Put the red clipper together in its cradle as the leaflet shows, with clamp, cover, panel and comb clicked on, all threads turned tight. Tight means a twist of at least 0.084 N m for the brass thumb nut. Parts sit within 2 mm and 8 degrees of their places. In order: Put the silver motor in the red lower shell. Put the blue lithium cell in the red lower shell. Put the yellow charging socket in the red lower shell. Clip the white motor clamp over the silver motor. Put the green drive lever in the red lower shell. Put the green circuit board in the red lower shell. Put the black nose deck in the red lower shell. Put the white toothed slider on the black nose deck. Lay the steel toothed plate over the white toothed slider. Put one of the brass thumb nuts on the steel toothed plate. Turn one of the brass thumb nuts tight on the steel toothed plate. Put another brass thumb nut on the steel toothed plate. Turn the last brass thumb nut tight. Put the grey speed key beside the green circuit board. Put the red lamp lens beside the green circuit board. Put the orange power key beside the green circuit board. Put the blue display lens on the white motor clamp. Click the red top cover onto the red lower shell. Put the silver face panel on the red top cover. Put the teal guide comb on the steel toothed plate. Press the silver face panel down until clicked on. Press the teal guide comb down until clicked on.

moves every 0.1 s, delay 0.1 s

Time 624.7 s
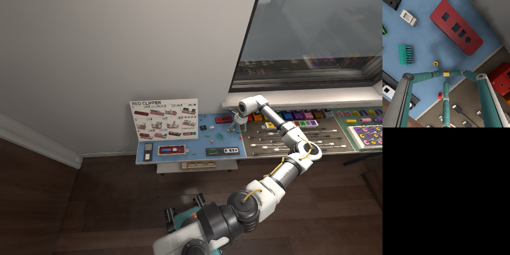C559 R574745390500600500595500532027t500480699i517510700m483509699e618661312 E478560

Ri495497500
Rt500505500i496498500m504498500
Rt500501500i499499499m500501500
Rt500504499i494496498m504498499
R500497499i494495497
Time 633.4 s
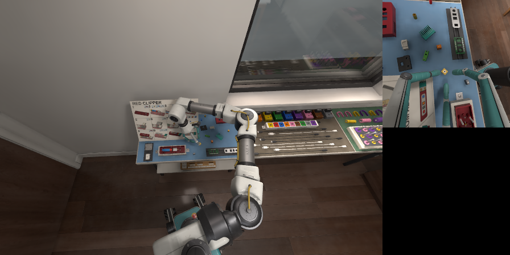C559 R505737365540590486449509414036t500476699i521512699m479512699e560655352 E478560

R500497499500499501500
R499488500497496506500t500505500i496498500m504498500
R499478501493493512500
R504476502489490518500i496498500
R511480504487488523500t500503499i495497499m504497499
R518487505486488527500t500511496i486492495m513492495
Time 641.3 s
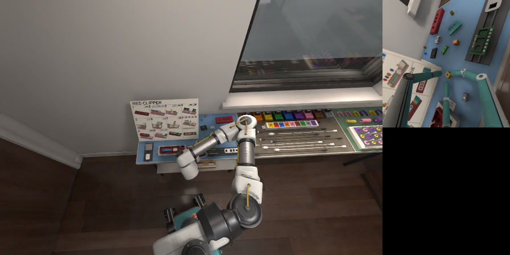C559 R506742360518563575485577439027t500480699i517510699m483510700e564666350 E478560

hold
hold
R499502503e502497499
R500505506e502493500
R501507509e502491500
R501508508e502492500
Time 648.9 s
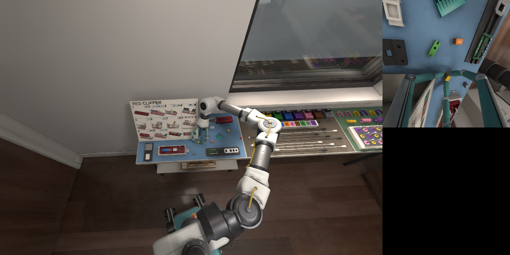C559 R509746369485591461479458412023t500485699i516510700m484510700e586659342 E478560

Rt500491502i502501500m498501500
R500498500t500490502
R500497501t500490502
R501495502t500490502
R501492503
R502488504
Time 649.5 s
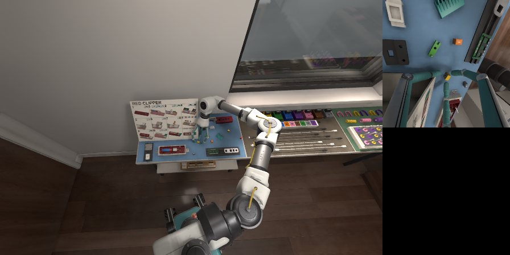C559 R509745369485591461479458412031t500477700i518511700m482511700e586658342 E478560

R502486504
R501489503t500504499
Rt500506499
hold
hold
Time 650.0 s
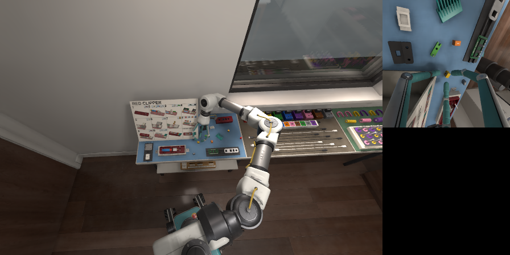C559 R509741371485591461479458412031t500477700i518511700m482511700e586657342 E478560

hold
R514493490509483504500t500501500i499499500m501499500
R525489481518465507500t500505499i494496498m506496498
R524488475525449508500t500502500i499499500m501499500
R511492475528442506500e528487481
R484498483527442501500e502488499
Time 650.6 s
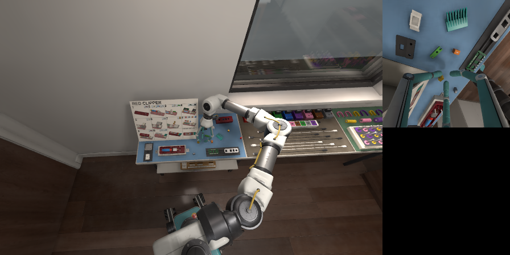C559 R516739367490596473511474404022t500482699i515508699m485508699e595654337 E478560

R464500491524448498500i501501500e479490514
R465500496516464497500
R479499498
hold
hold
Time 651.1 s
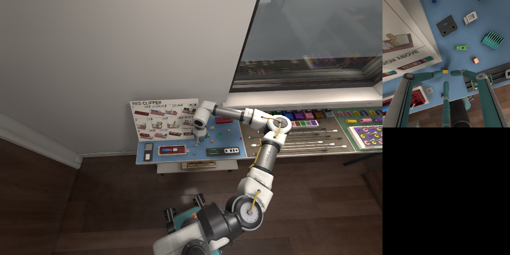C559 R508739365500600500569500428026t500481700i517510699m483510700e591650339 E478560

hold
hold
R500506499500499500500
R500513499
R500516499500498500500
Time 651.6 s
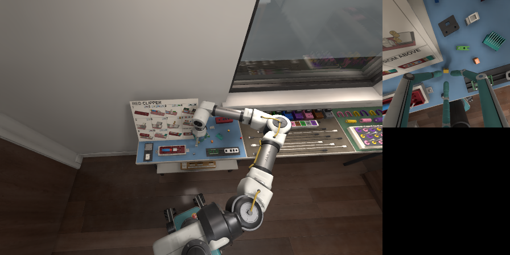C559 R508740365500600500570500429026t500481700i517510699m483510700e591651340 E478560

R500513500
R499507499
hold
hold
hold
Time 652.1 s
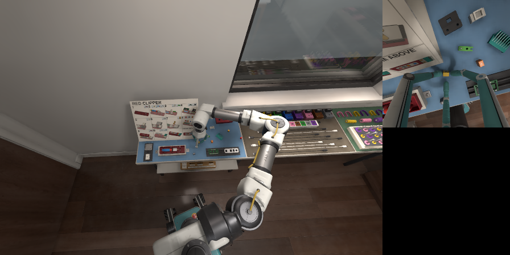C559 R508745365500600500572500430026t500481700i517510699m483510700e590652340 E478560

R500499499t500503500i498499500m503498500
Rt500505500i496498500m505497500
Rt500505500
Rt500505500i496498500m505498500
Rt500501500i500499500m501500500
Rt500504498i495496498m505497498
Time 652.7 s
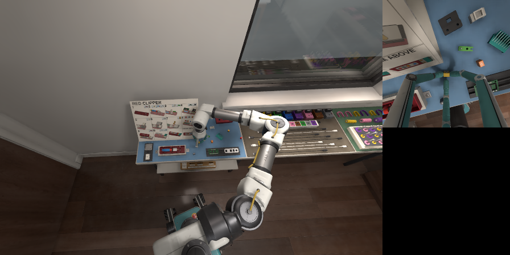C559 R508745365500600500572500430016t500486700i514509700m489507700e590652340 E478560

hold
R499497498t500505498i494496498m505497498
R499494498
R499491499
R500489499i496494498
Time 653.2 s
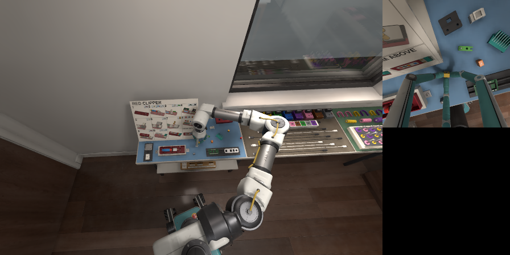C559 R508744365500600500571500430011t500487699i512509699m494503697e591652340 E478560

R500488499
R500488499
R499491499
hold
hold
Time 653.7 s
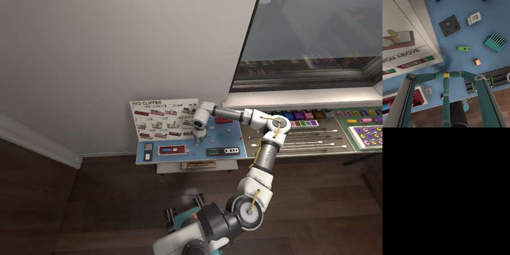C559 R508740365500600500571500430011t500487699i512509699m494503697e591651339 E478560

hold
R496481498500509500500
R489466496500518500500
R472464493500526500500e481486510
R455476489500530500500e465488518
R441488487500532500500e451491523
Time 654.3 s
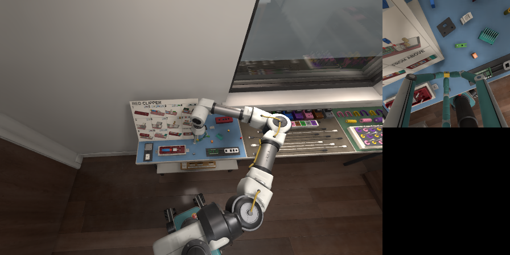C559 R502731364500600500555500416011t500487699i512509699m494503697e585647343 E478560

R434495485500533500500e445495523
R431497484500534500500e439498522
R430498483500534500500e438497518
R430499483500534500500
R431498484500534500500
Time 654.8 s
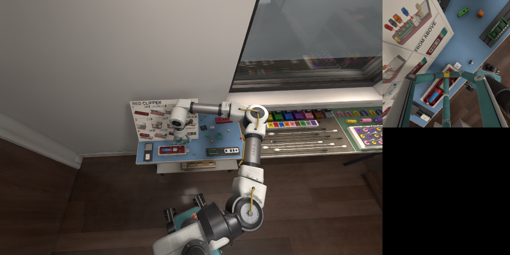C559 R477729359500600500514500401011t500487699i512509699m494503697e564645350 E478560

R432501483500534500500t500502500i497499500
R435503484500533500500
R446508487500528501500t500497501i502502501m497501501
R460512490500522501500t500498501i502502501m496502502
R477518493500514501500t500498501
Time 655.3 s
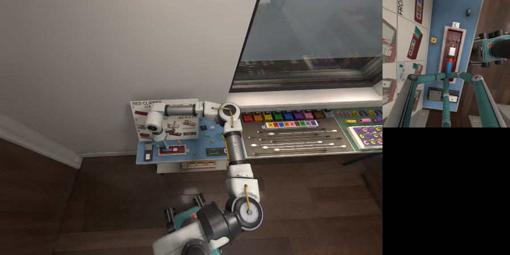C559 R449731353501600499466500406004t500491698i508504698m494504698e537646354 E478560

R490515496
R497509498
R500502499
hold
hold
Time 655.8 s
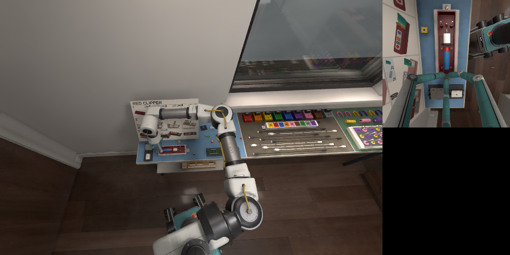C559 R444736352500600499454499411010t500489699i509506699m491505699e532649354 E478560

R504490503501501497500i501500500
R510483508502503493500t500508497i490494496m511494495
R519483516503505489500t500501500i500499500m502499500
R526490522504506487500t500505498i494496498m507496497
R532496527504507486500t500507497i491495496m510494496
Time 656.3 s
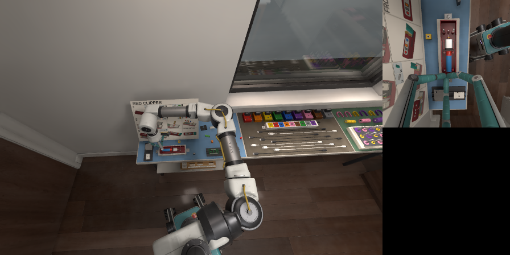C559 R447733355506600501452504412000t500493698i506503697m495503697e531646353 E478560

R533499528505507486500t500499500i500500501m501500500
R533503527506507485500t500502500i496498499m504498499
R530508523506506485500t500500501i499500500m502499500
R525519516505505487500t500506498i493496497m508496497
R519527509504504490500t500499501i500501501m500500501
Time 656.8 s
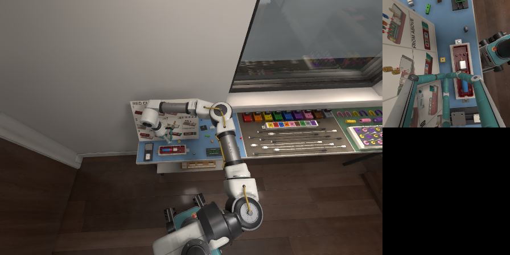C559 R463733367527596506446520418000t500493698i506503698m495502698e529644353 E478560

R512523503503503494500t500501500i497499500m503499500
Rt500498502i502502502m497502502
Ri501501501
hold
Rm499501500
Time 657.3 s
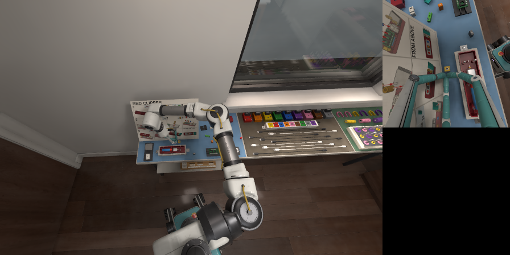C559 R468740370536593508445528422004t500491700i507504700m493504700e527647353 E478560

hold
R499502499
R499508499
R500514499
R500517498
R502514498
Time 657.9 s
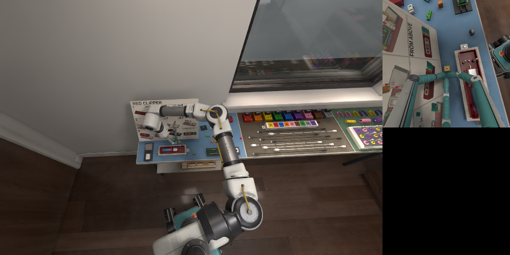C559 R468743370536593508445528422004t500491700i507504700m493504700e526648353 E478560

R505508499
R510503499499501499500
R515500499495502499500
R518499499492503499500
R521499500490503500500
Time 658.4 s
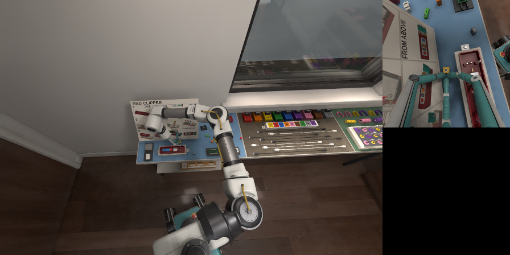C559 R472747369537593505444526422004t500491700i507504700m493504700e530651353 E478560

R521499499491503499500
R521499499492502497500
R521499499492502498500
R522498499492503502500
R524498498494504504500
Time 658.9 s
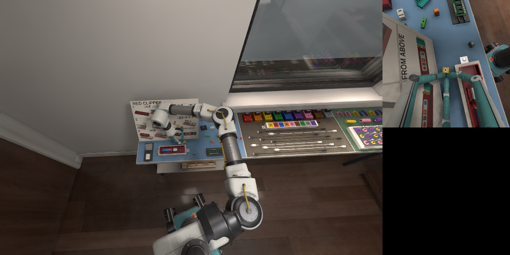C559 R481747368538592491441517421004t500491700i507504700m493504700e538653354 E478560

R525498497497505503500
R525499495500505501500
R525499494501504500500
R526499494501503500500e525495498
R527499494501503500500
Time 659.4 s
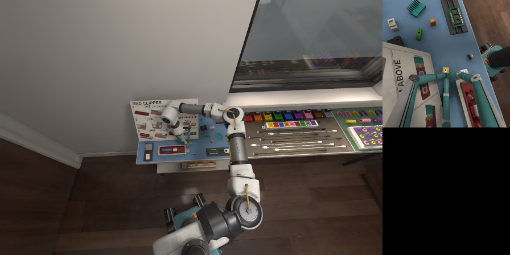C559 R491747367535593486436512424004t500491700i507504700m493504700e548653354 E478560

R528499493
R528499492
R522497493500501499500
R511496496
R502490498t500495500i505503500m495502500
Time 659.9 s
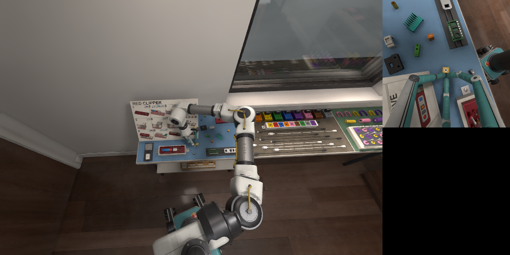C559 R503747365534593486434513426004t500491700i507504700m493504700e559651352 E478560

R498483499t500490500i510506500m491505500
R498477499t500489500i510506500m490505500
R499475499
R499479499m497502500
hold
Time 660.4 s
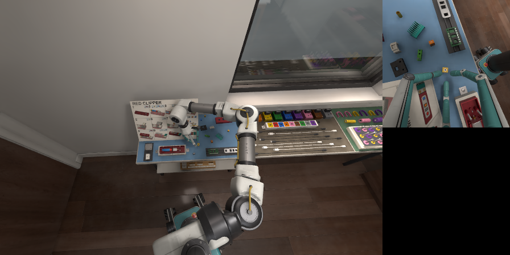C559 R503740365534593485434513426028t500479700i517510700m483510700e560647352 E478560

hold
R500498499
hold
hold
R501499491506496500500t500501500
R502498483511491501500
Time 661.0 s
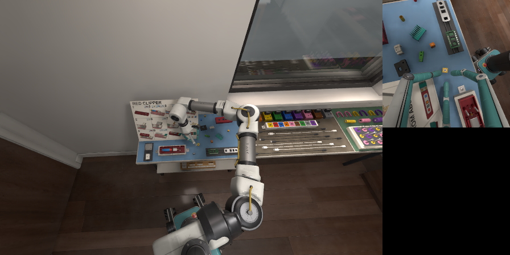C559 R503738365535593486434513426029t500479700i518510700m482510700e560647352 E478560

R502498477516487500500
R502498477519486500500
R502500478521485499500
R502501480522485499500
R503501482523485498500
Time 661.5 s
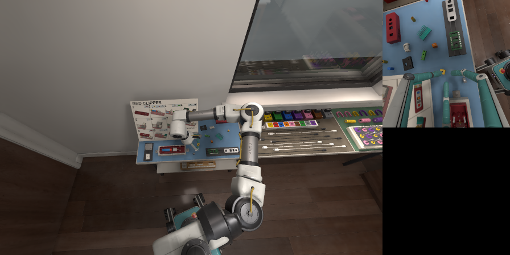C559 R504738358535592517449533421028t500480700i518510700m482510700e563643351 E478560

R503503485523485498500e483493502
R503504488523485497500e478494504
R503505489522485497500e473500504
R504507493522486496500e469505505
R504509498521487496500e469509505
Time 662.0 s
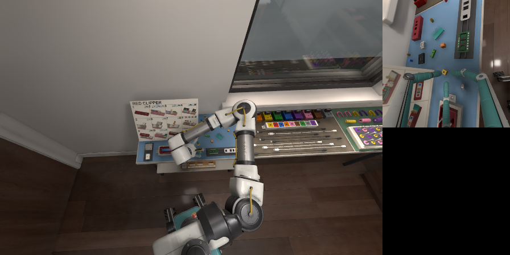C559 R505739356529577557470564429028t500480700i518510700m482510700e552640353 E478560

R504512505518489497500
R505513510514491497500
R504510509509494498500
hold
hold
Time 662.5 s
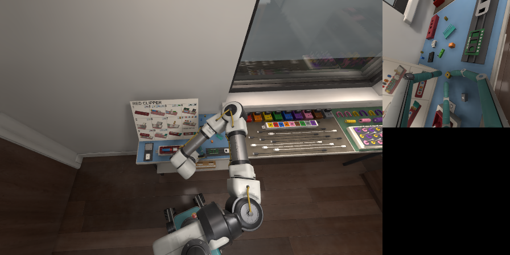C559 R507743360523564574480577440028t500480700i518510700m482510700e544644354 E478560

hold
hold
R501503502
R502506505
R503508508
R502508508
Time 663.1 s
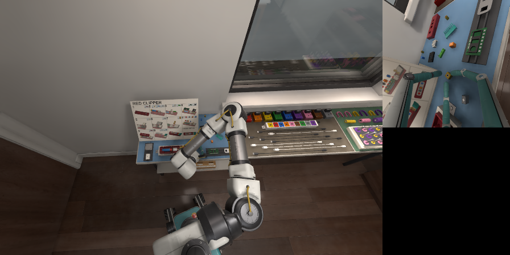C559 R508744362523563574481578440028t500480700i518510700m482510700e545645354 E478560

R501505505
hold
hold
hold
Rt500506499i495498500m504498500
hold
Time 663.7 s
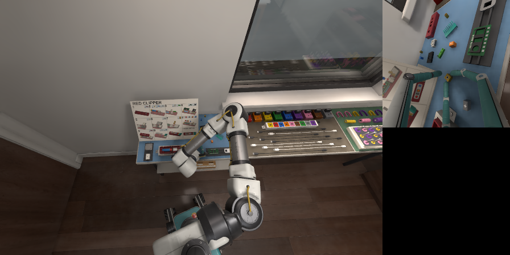C559 R508746363523563574481578440027t500480700i518509699m483510699e546646354 E478560

Rt500506500m504498500
Rt500503500i496498500m504498500
Ri496498499m504498499
Rt500502499i494497498m506497498
Rt500502499
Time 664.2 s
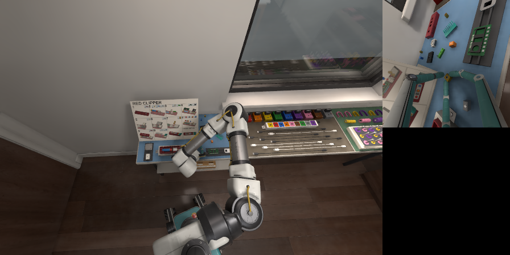C559 R508746363523563574481578440015t500488699i513507700m487507700e546646354 E478560

Ri495498498
R500498499t500501499
R500496499
R500493499
R499490499
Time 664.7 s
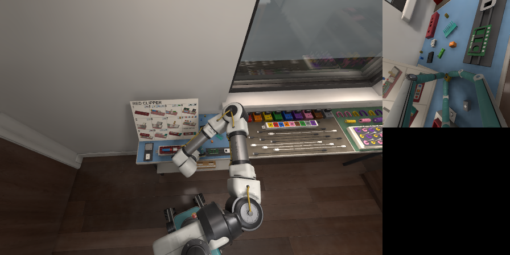C559 R508746363523563574481578440013t500490698i512505699m487506699e546645354 E478560

R499488499
R499487499
R500489499
Re502492499
hold
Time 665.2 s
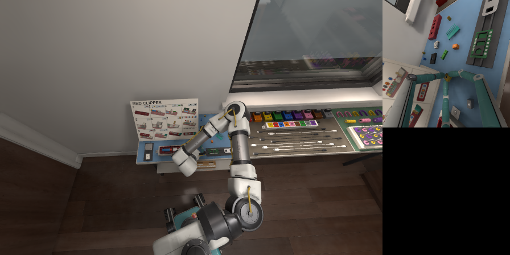C559 R508742364523563574480577440013t500490698i512505699m487506699e548642353 E478560

hold
hold
hold
R498494495495500501500
R497489492490500503500
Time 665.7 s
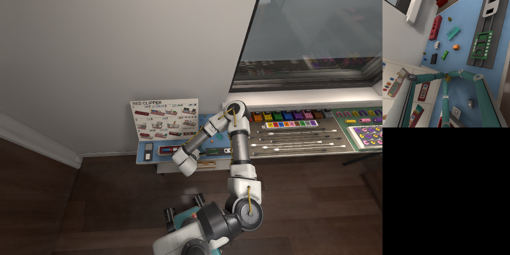C559 R508741363523564573480577439013t500490698i512505699m487506699e548641353 E478560

R498487496484500505500
R500490502480500506500
R502492508478501507500
R503494511476500508500
R503495514474500509500
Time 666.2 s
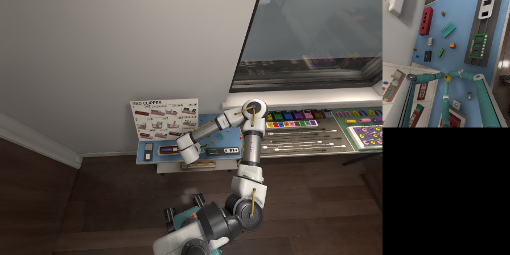C559 R508739363519582555475558422013t500490698i512505699m487506699e564635350 E478560

R503495516473500509500
R503496517472500510500
R503497517472500510500
R503498516472500510500
R503499516472500510500
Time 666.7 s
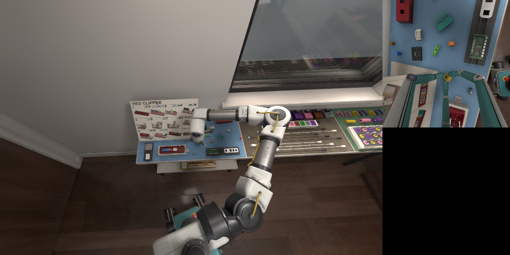C559 R509739368505599513469514406013t500490698i512505699m487506699e587639341 E478560

R503500515473500510500
R503501514474500509500
R502503511476500508500
R501506508477500508500
R500511502480500507500
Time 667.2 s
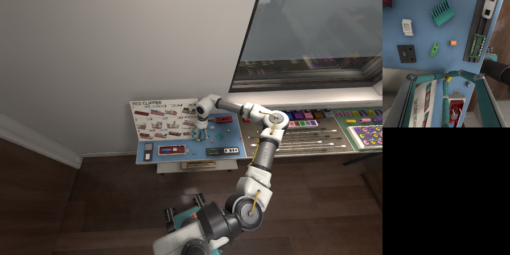C559 R509740371494597477469476408013t500490698i512505699m487506699e587645341 E478560

R499514498484500506500
R499513496490500504500e493512504
R499510496
R499507497
R499505498
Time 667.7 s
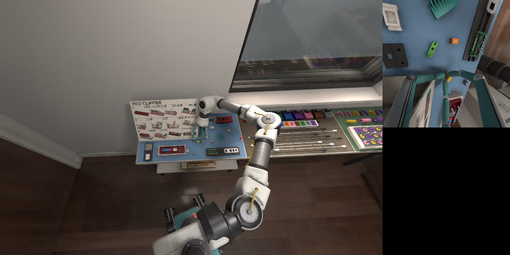C559 R508745369487590459472457414013t500490698i512505699m487506699e583652343 E478560

hold
R500502499
Rt500498501i497500499m503500499
Rt500494501i501503500m499502500
Rt500492501i504504500m497504500
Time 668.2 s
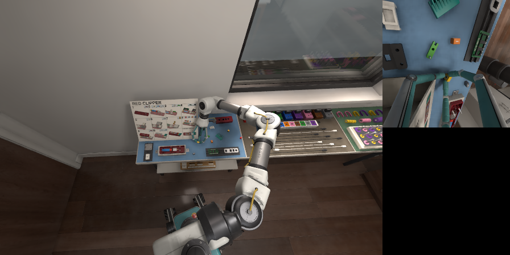C559 R509747369487591460472457414015t500487698i513506699m486506699e583652344 E478560

Rt500493501m497504500
Rt500493501i503502500m497503500
Rt500492502i503502501m497502501
R500498500t500491502m498501500
R500497500t500491502
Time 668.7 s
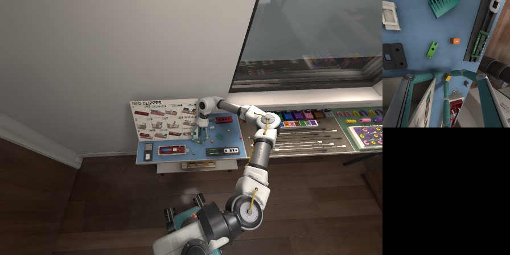C559 R508746369487591460472458414026t500483698i517510699m482511700e583652344 E478560

R500495502t500491502
R501492503t500492502
R501488504
R501486504
R501489502t500504499
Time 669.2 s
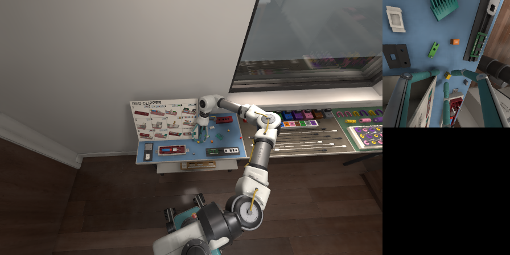C559 R509743371487591460472458414034t500473701i518511700m482511699e583651344 E478560

Rt500505499
Rt500505499
R499498499
hold
hold
R505493494509482504500t500503499i496498499m502498499
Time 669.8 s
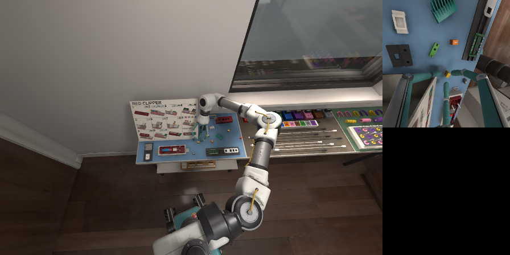C559 R509742371487591460472458414030t500478700i518511700m482511699e583650344 E478560

R510489488518464508500t500507498i491495497m507495498
R509488481526449509500t500502500i497498499m501499500
R503492477528443507500t500499501i502501501m499501501e524487485
R489498479527442503500e508487494
R479502484523447500500i503502501e493489503
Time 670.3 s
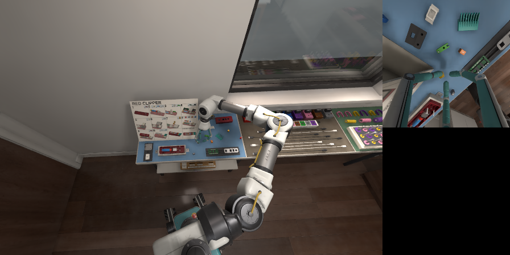C559 R512739367495598483531485406024t500481700i515509699m484509699e591646339 E478560

R480502490516464499500
R488501495508482499500
R496500498
hold
hold
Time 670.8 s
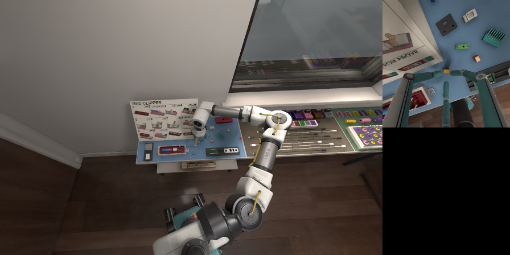C559 R507741366500600500566500425026t500481700i517510700m483510699e589644340 E478560

hold
R500505499500499500500
R501512499500498499500
R501515499
R500513499500499500500
R499507499
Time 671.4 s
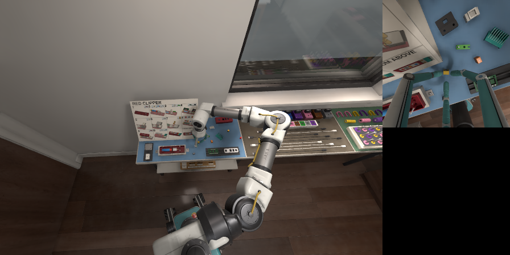C559 R507744366500600500567500426026t500481700i517510700m483510699e588645341 E478560

hold
R500500499
hold
hold
Rt500506500i495497500m504498500
hold
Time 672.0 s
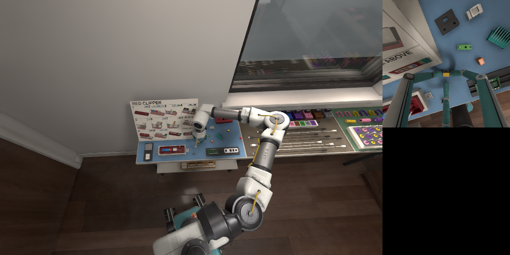C559 R507746366500600500567500426026t500481700i517510700m483510699e588646341 E478560

Rt500506500m504498500
Rt500502499i498499499m501499500
Rt500504498i494496497m504498498
hold
R499498499t500505499i494495498m504498499
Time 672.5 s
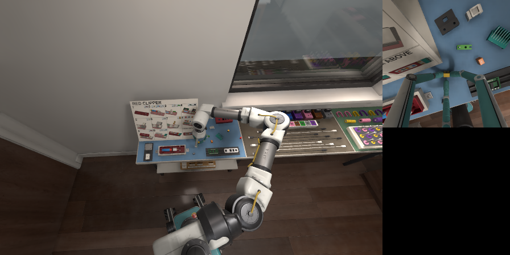C559 R507746366500600500567500426015t500486699i512509699m489507698e588646341 E478560

R499496499i496494499
R499493499m501499500
R499490499
R499488498
R500487499
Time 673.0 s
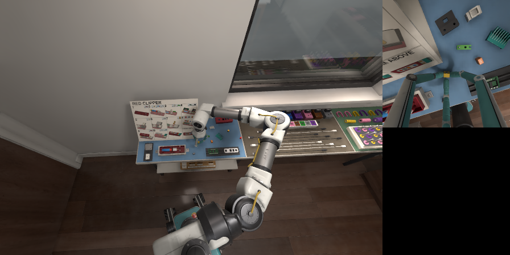C559 R507745366500600500567500426013t500487699i512509700m491505698e588645341 E478560

R500489499
hold
hold
hold
hold
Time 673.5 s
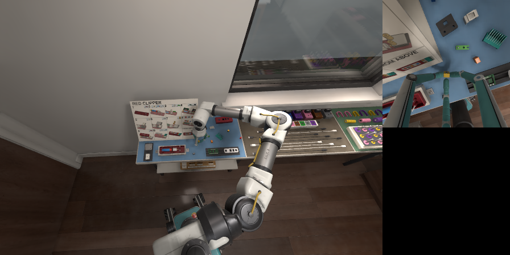C559 R507741366500600500567500426013t500487699i512509700m491505698e589644340 E478560

R498482498500506500500
R495468498500512500500
R484465495500519500500e491484503
R472473492500522499500i496493498e480485509
R460485490500523499500e468488515
R452493489500524499500
